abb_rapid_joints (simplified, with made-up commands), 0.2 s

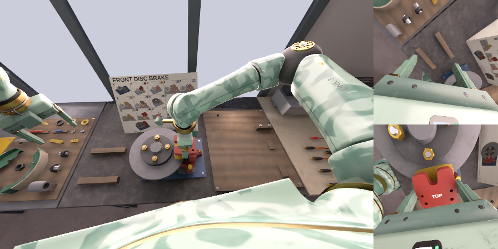R joints 94 22 -110 116 106 -85 39, 348 -55 142, -1 1 -100, 99 -16 -1, 92. L joints 88 69 -82 107 126 -113 107, 430 368 245, 0 0 -100, 53 -85 0, 89. Torso joints 401. Base. Head -12 54. Camera 117 -15 600, 57 -12 -81, -21 -98 0
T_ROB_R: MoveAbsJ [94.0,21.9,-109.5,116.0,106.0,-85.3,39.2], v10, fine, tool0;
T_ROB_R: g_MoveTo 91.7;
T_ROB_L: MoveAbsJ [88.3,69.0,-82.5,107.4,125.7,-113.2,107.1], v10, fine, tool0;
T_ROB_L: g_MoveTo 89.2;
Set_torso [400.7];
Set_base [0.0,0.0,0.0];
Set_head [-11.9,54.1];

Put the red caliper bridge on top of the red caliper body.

T_ROB_R: MoveAbsJ [92.7,22.3,-109.8,115.6,104.2,-84.4,39.0], v50, fine, tool0;
T_ROB_R: g_MoveTo 81.6;
